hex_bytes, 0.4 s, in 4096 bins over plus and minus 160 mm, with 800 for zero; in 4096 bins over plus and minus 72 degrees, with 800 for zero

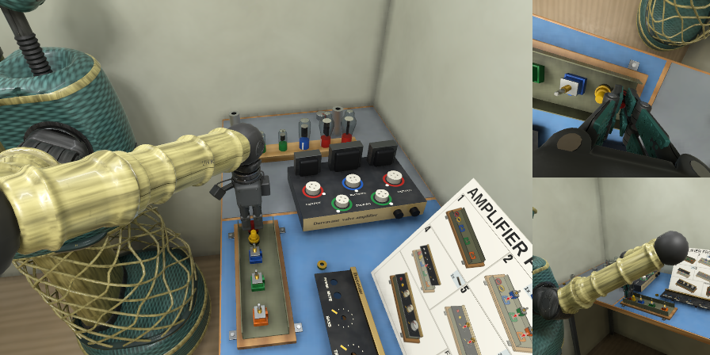R -68 630 581, 0 100 0, -9 0 100, 7. Base. Camera 685, -3 64 76, 100 5 0

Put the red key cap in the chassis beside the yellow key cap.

7F4800802800800800D81800800800
